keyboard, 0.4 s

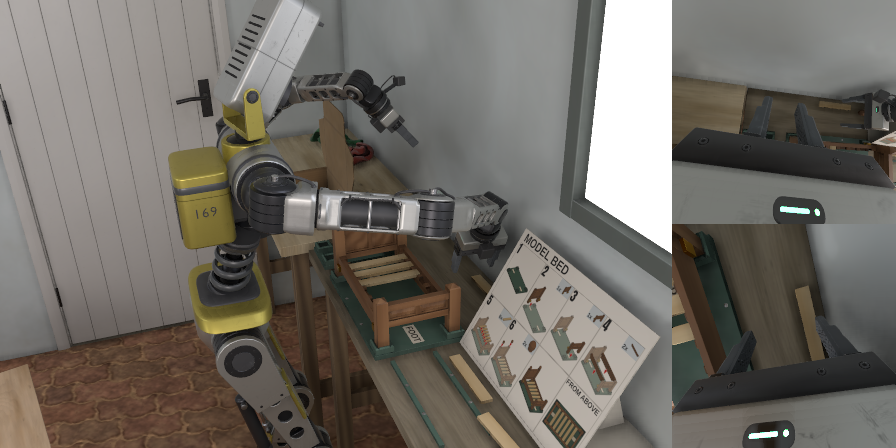R 287 866 1492, -10 91 40, 97 1 22, 84. L 160 618 1735, 63 77 13, 19 0 -98, 33. Base. Camera 933, -3 44 90, 100 6 0

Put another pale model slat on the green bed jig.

R> d2 f4 s1 q2
